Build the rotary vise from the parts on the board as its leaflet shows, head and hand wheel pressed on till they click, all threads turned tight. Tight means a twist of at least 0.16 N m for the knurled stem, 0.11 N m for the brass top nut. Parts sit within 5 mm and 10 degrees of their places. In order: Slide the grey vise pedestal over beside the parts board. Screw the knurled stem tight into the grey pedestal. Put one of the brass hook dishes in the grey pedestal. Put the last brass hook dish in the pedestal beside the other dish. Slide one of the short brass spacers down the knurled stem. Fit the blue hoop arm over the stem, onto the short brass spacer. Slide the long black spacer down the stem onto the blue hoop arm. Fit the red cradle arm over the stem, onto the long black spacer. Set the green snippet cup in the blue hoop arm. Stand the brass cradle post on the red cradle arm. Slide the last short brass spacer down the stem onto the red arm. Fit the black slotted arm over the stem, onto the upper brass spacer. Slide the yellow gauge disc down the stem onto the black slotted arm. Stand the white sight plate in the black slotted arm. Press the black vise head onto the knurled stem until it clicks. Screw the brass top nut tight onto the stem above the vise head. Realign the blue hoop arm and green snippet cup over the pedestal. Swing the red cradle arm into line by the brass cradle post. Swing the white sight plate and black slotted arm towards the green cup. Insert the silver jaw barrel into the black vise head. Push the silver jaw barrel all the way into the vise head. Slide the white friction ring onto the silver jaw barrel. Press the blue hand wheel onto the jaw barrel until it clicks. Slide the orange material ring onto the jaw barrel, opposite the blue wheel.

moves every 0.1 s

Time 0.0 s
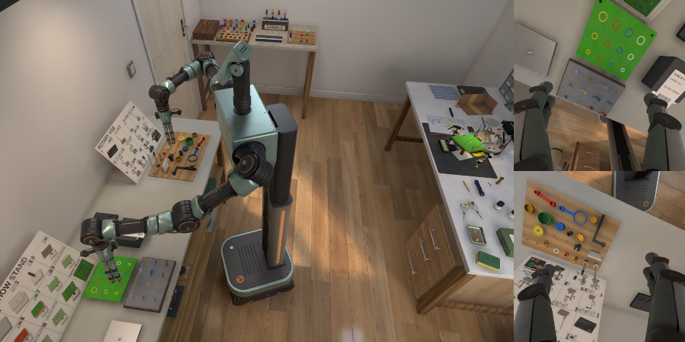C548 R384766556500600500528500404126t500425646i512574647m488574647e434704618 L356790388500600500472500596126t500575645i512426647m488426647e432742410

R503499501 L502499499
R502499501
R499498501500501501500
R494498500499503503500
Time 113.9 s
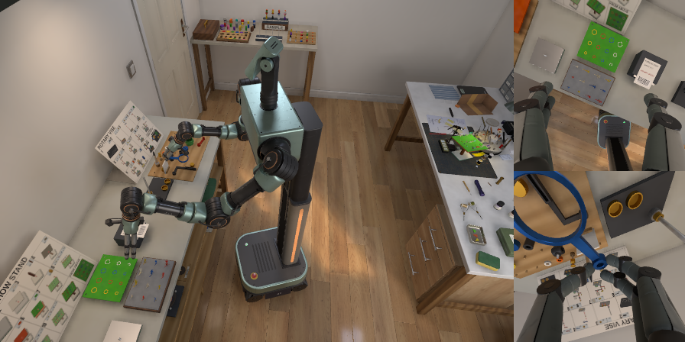C548 R375802547444583502467480408010t500485645i512517647m488508644e481774569 L376763399471596493477500597126t500575645i512426647m488426647e459749419

R483486470500466500500t500513494i500483493m500495498
R483486470499466500500t500511495i500484494m500497499
R482486469499466500500t500511495i500483493
R481486468500466500500t500512495i500482493m500499500
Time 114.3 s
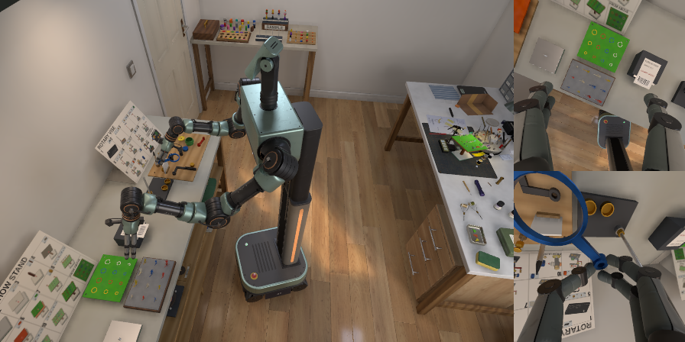C548 R367796533450583474517480403007t500486644i512517647m488504643e469771570 L376763399471596493477500597126t500575645i512426647m488426647e459749419

R480486466500466500500t500513495i500481493m500498500
R479486463500466500500t500511496i500483493m500500501
R479488462500466500500t500506498i500486495m500504502
R480491463500469500500t500503499i500489496m500506502
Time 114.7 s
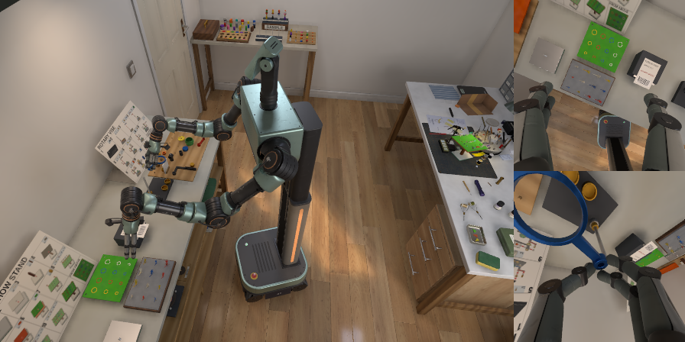C548 R358791517469583453561480424007t500486645i512517647m488504643e451765560 L376763399471596493477500597126t500575645i512426647m488426647e459749419

R482496468500474500500t500504498m500504501
R489503480500482500500t500506498i500487495
R497508491500490501500t500509497i500487495m500499499
R502506498
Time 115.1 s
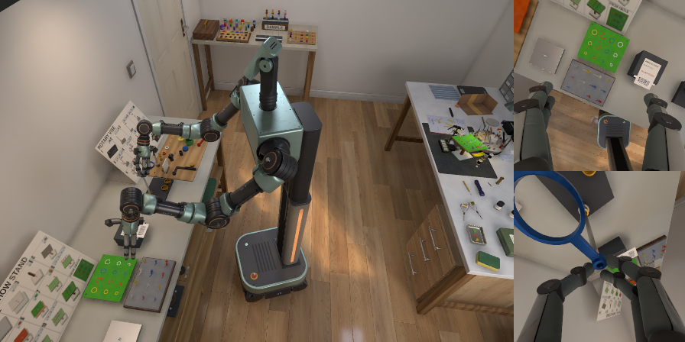C548 R352793507484583446580479444010t500485645i512516647m488508644e440759551 L376763399471596493477500597126t500575645i512426647m488426647e459749419

R502501501t500505498i500490496m500501500
R501499501500500500500m500502501
hold
Rt500506498
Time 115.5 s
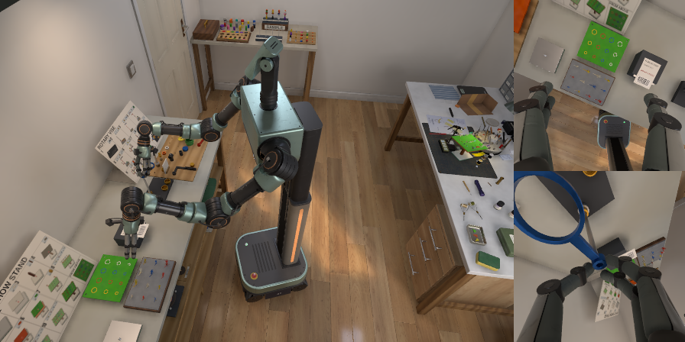C548 R352793507484583446581479445011t500484645i512516647m488509644e439758551 L376763399471596493477500597126t500575645i512426647m488426647e459749419

R501499500t500507498i500490497m500499500
R501499500502501498500
R500499501504501496500
R499499501506501496500
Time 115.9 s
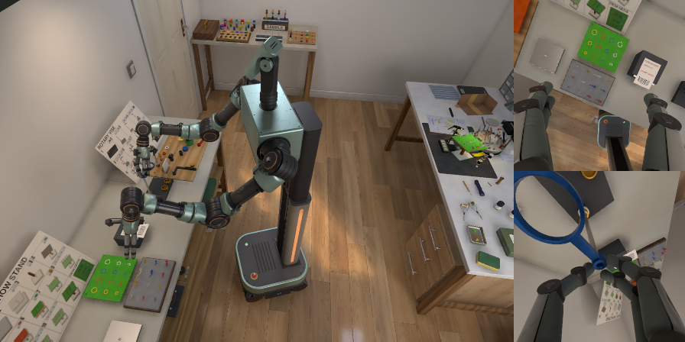C548 R352793507486584448580479444011t500484646i512516647m488508644e438757550 L376763399471596493477500597126t500575645i512426647m488426647e459749419

R499500500506501496500
R499499499506501496500t500506498m500501501
R500500500505500496500t500505498
R501503501503500497500i500490497m500502500
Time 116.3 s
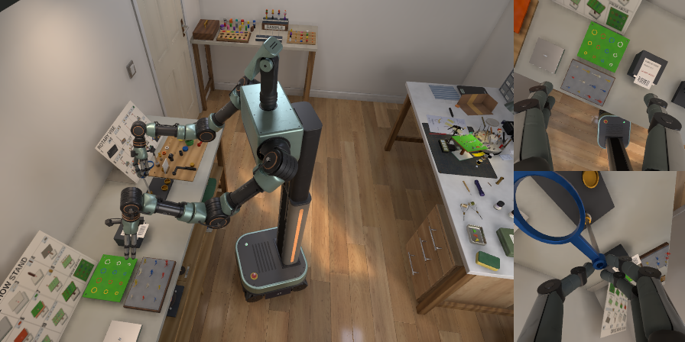C548 R351794507491589456578478441011t500484646i512516647m488509645e434754546 L376763399471596493477500597126t500575645i512426647m488426647e459749419

R502505501m500501500
R501502500i500491497
hold
hold
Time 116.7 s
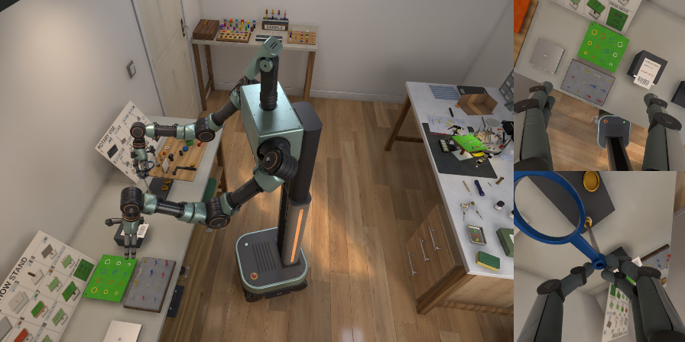C548 R351796507492590456578478441012t500484646i512516647m488510645e434754546 L376763399471596493477500597126t500575645i512426647m488426647e459749419

hold
R502506500
R502514500
R501524501t500506498i500490497
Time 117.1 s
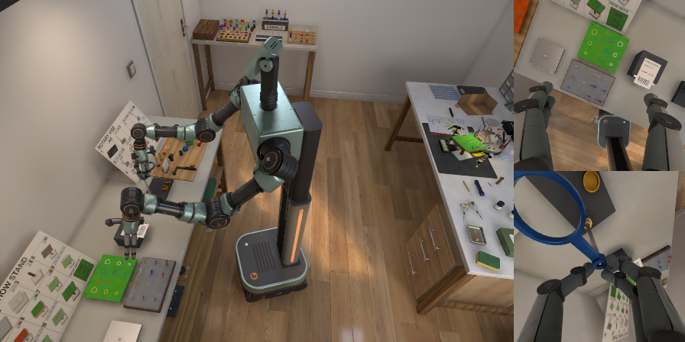C548 R351799507492590457577478441012t500484646i512517647m488510645e435754546 L376763399471596493477500597126t500575645i512426647m488426647e459749419

R500530500
R500535500
R501536500t500505498i500489496
R501535500
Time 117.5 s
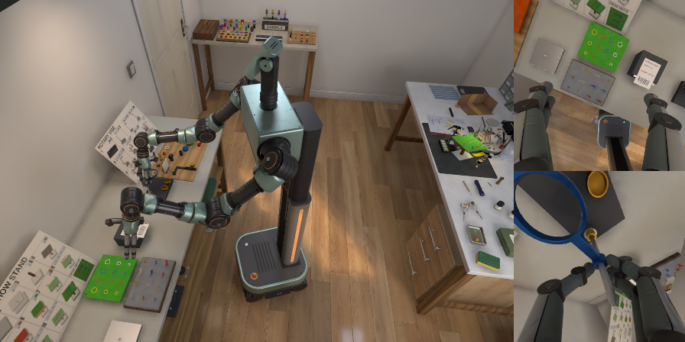C548 R351814507493590456578478441011t500485645i512517647m488510645e435754545 L376763399471596493477500597126t500575645i512426647m488426647e459749419

R501533500m500499500
R501528500
R501520500
R501510500
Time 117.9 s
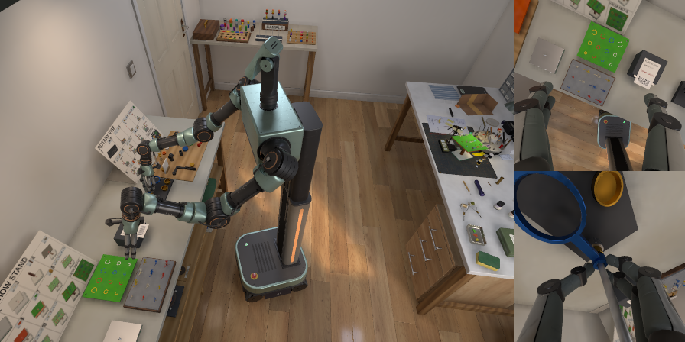C548 R351826507493590456578478441011t500485645i512517647m488509645e432751543 L376763399471596493477500597126t500575645i512426647m488426647e459749419

hold
Rt500506498i500487495m500499499
Rt500508498i500485495m500498499
Rt500510496i500484494m500496498
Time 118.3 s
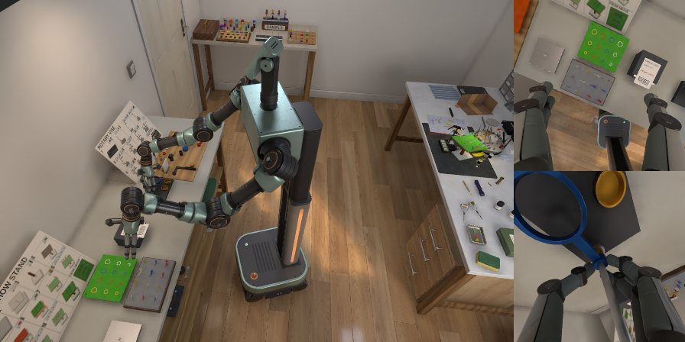C548 R351827507492590456578478441009t500486645i512517647m488508644e432751543 L376763399471596493477500597126t500575645i512426647m488426647e459749419

R501499500500499500500t500512495i500482493m500495498
R501499500500498500500
R501499500500497500500t500511496i500483493m500498499
Rt500510496i500484494
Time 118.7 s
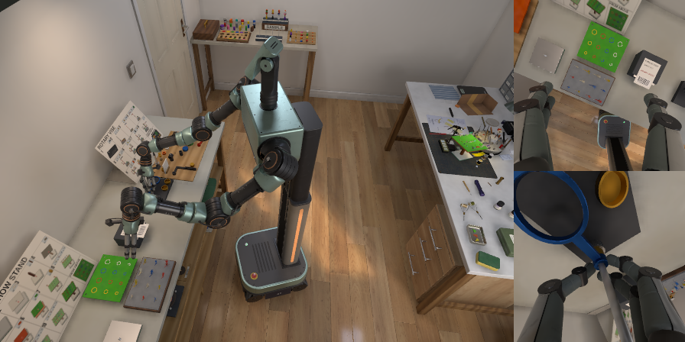C548 R351827507494590456580478443007t500487645i512518647m488504643e431750543 L376763399471596493477500597126t500575645i512426647m488426647e459749419

R501499500501499500500t500509497m500501500
hold
Rt500508497
hold
Rt500506498i500487496
Rt500502499i500496499
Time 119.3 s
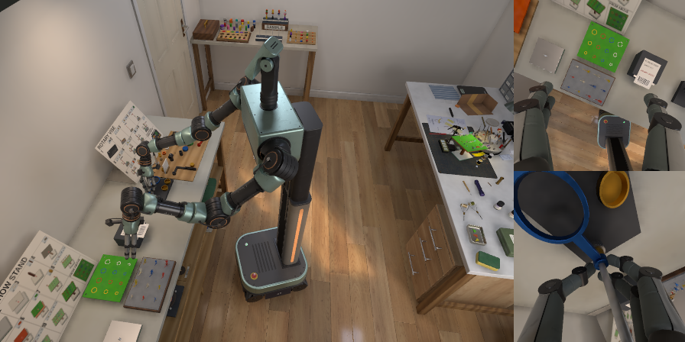C548 R351827507494590457580478444007t500487645i512518647m488504643e430749543 L376763399471596493477500597126t500575645i512426647m488426647e459749419

Rt500499500i500501500
Rt500498500i500502500m500502500
Rt500496500i500503500m500504500
Rt500495500i500503499m500505500
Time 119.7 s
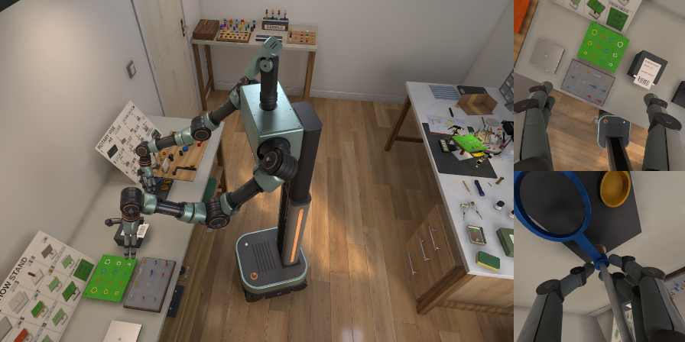C548 R351827507494590457580478444013t500484645i512522648m488507643e430749543 L376763399471596493477500597126t500575645i512426647m488426647e459749419

Rt500493500i500505499m500512502
Ri500503499m500512503
Ri500500499m500511503
Rt500498500i500498500
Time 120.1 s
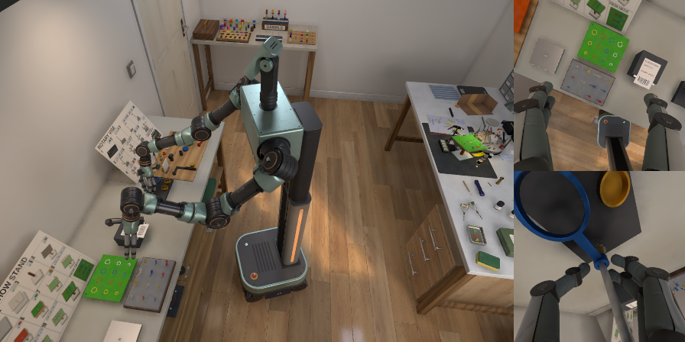C548 R351827507494590457580478444027t500478645i512524646m488519646e430749543 L376763399471596493477500597126t500575645i512426647m488426647e459749419

Rm500504501
hold
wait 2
R503497501
R506492505
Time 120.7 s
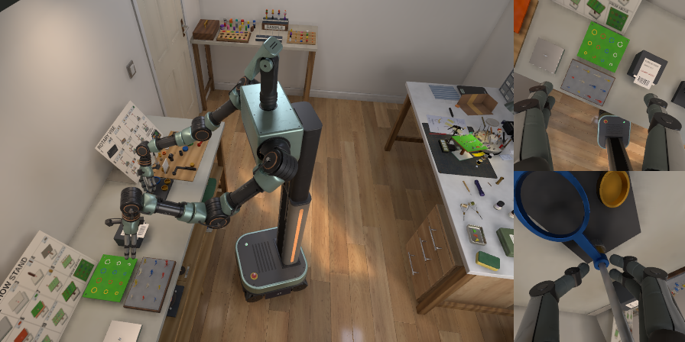C548 R351827507494590457580478444028t500477645i512523647m488522646e430749543 L376763399471596493477500597126t500575645i512426647m488426647e459749419

R510486510
R514479517
R518475523500501501500
R523475534501503501500
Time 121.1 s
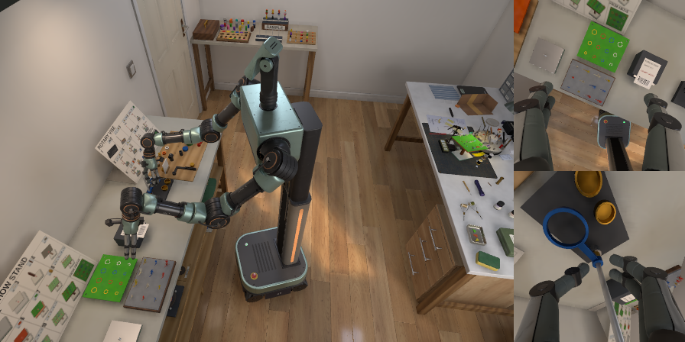C548 R357818516492590458579480442028t500477645i512523647m488522646e440759550 L376763399471596493477500597126t500575645i512426647m488426647e459749419

R526478544502505501500
R525486552503507501500
R523494555503508501500
R520501556504508501500
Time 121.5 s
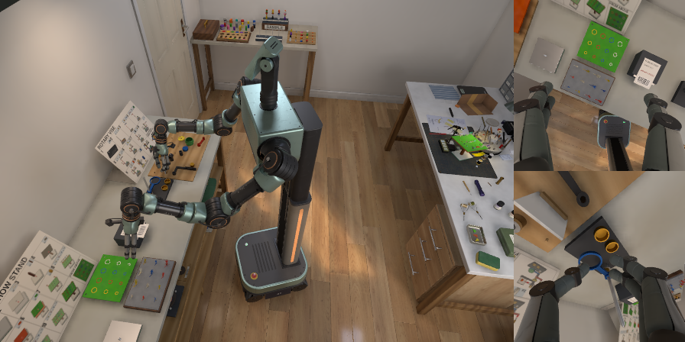C548 R368813538486592463573484433028t500477645i512523647m488522646e454765569 L376763399471596493477500597126t500575645i512426647m488426647e459749419

R518506557504508501500
R518510558504509501500
R517513557504509502500
R516515556504508502500
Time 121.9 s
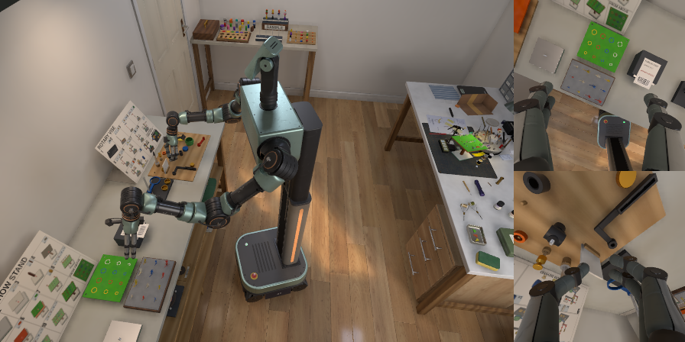C548 R375818563480594471564490424028t500477645i512523647m488522646e465761588 L376763399471596493477500597126t500575645i512426647m488426647e459749419

R515516556505508501500
R513515551504507500500
R511514545503506501500
R509511534503504501500
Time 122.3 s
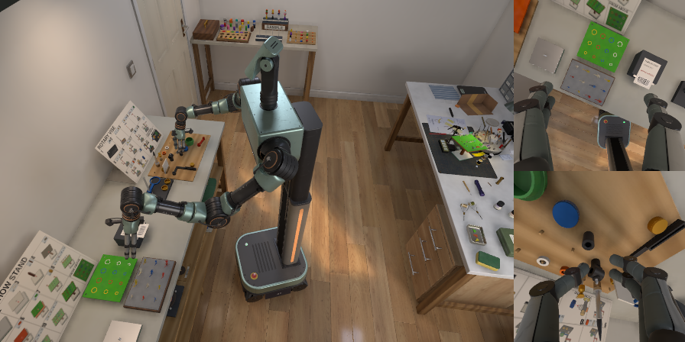C548 R380825585477595478556495417028t500477645i512523647m488522646e471754601 L376763400471596493477500597126t500575645i512426647m488426647e459749419

R507507522502503500500
R504503511
hold
hold
hold
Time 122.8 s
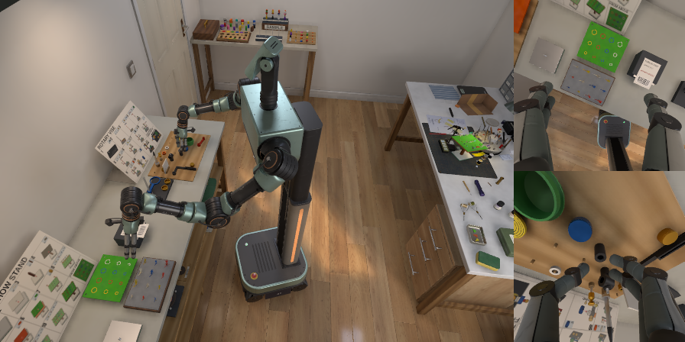C548 R381827589476595480554496416028t500477645i512523647m488522646e473753603 L376763399471596493477500597126t500575645i512426647m488426647e459749419

hold
R501506498500500501500t500499501i500499500
R501514497501501501500t500502500i500497499m500498500
R501516497t500500501i500499500m500501501
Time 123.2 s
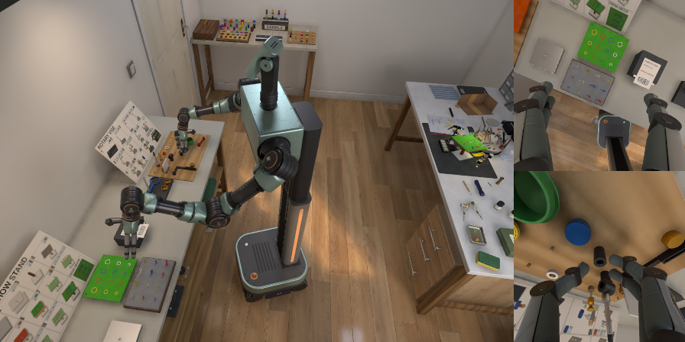C548 R381831589476595481554497416027t500477645i512521646m488521646e473754601 L376763400471596493477500597126t500575645i512426647m488426647e459749419

R501514498t500501500m500500501
R501508499
hold
hold
hold
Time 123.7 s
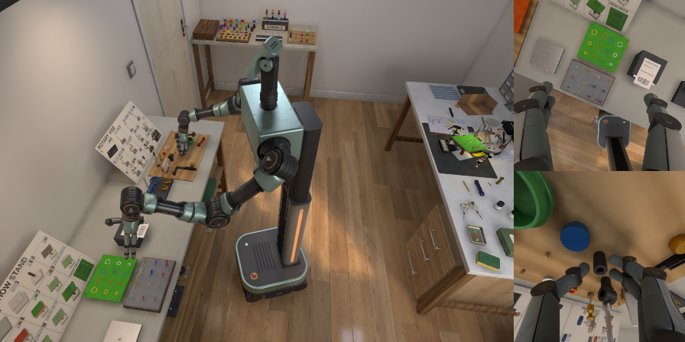C548 R381834589476595481554497416027t500477646i512522647m488522647e472757599 L376763400471596493477500597126t500575645i512426647m488426647e459749419

Rt500509500i500491500m500491500
Rt500502499i500499499m500498499
Rt500506498i500495498m500494498
Rt500505500i500495500m500494500
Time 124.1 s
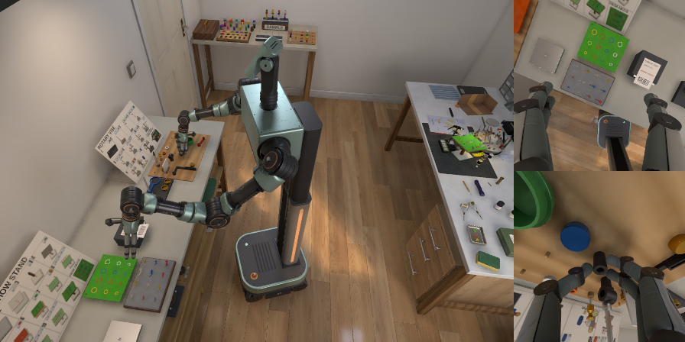C548 R381834589476595481554497416017t500483644i512517646m488516646e472757599 L376763399471596493477500597126t500575645i512426647m488426647e459749419

Rt500503501i500497501m500496501
Rt500497501i500502501m500496501
Rt500502499i500498499m500498499
Rt500508497i500494498m500495498
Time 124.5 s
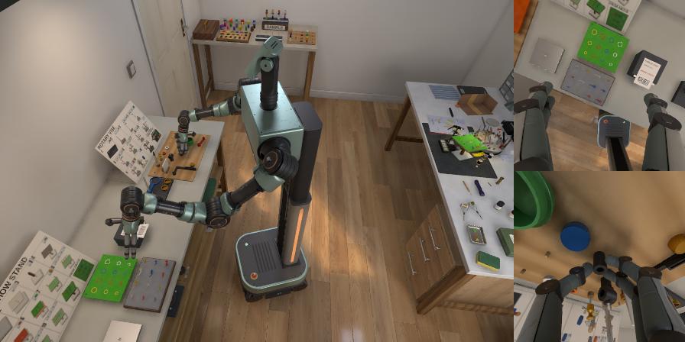C548 R381834589476595481554497416014t500483645i512516646m488513647e472756599 L376763399471596493477500597126t500575645i512426647m488426647e459749419

Rt500510497i500493498m500494497
Rt500507497i500495498m500495497
Rt500507497i500494498m500494497
hold
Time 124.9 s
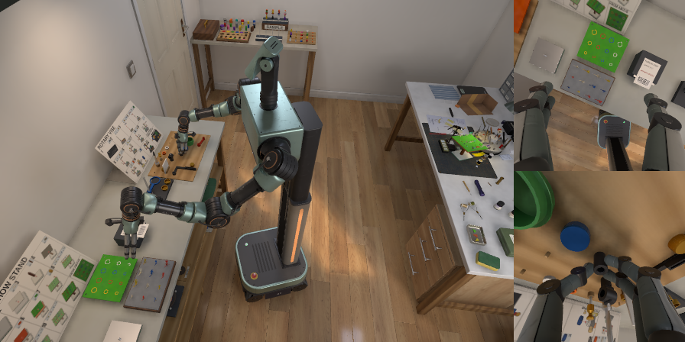C548 R381834589476595481554497416011t500485645i512515646m488512646e472757599 L376763399471596493477500597126t500575645i512426647m488426647e459749419

Rm500495498
hold
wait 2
R501494500
R501486500
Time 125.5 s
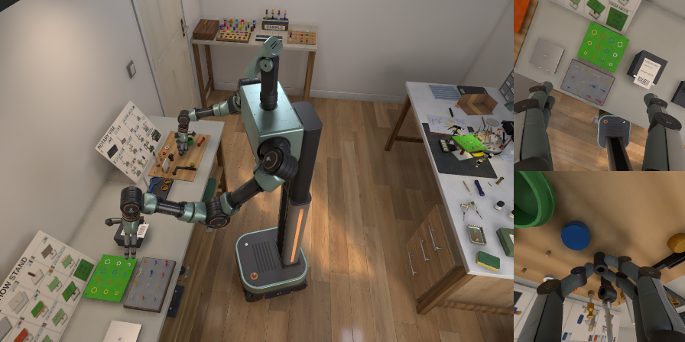C548 R381833589476595481554497416011t500485645i512515646m488512646e472756599 L376763399471596493477500597126t500575645i512426647m488426647e459749419

R500477494
R497470485
R493467473
R488466461
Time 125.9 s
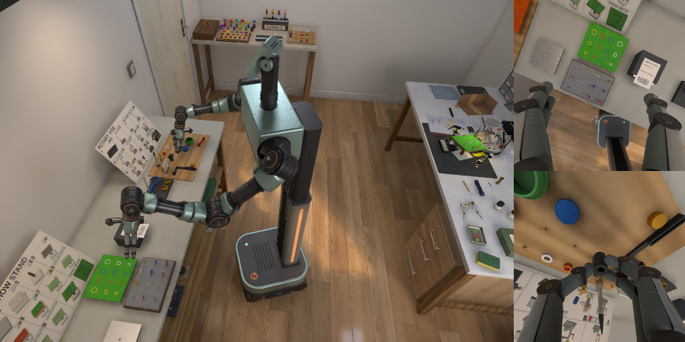C548 R378821580475595481554497416011t500485645i512515646m488512646e472754601 L376763400471596493477500597126t500575645i512426647m488426647e459749419

R486468454
R484468450
R484470450
R485471450
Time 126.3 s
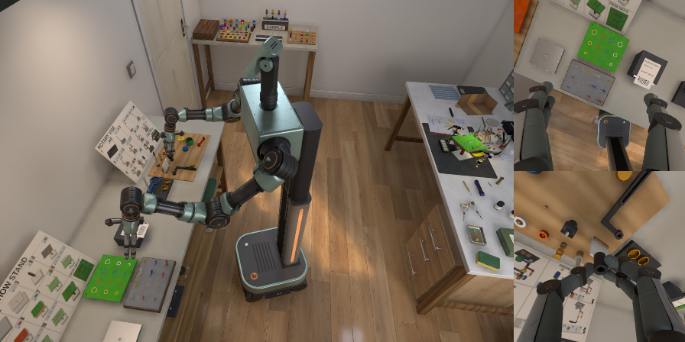C548 R370807559476595481554497416011t500485645i512515646m488512646e464761589 L376763399471596493477500597126t500575645i512426647m488426647e459749419

R485472449
R484473449
R484474448i500493497m500496499
R484475448
